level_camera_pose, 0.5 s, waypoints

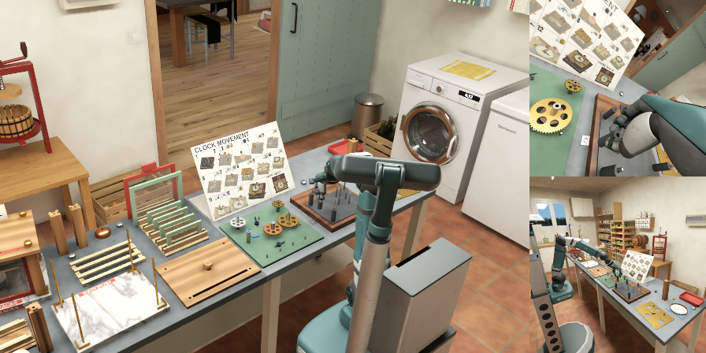R 245 1058 1555, 0 100 0, -13 0 99, 9, tips 15 35 124, 21 58 125, 4 59 126. Base. Camera 1186, 2 53 85, 100 -3 0
R561765639500600500487500599009t500500500i500500500m500500500 B500500500

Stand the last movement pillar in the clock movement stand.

R586757680500600500504500600000t500510497i499494498m500495498
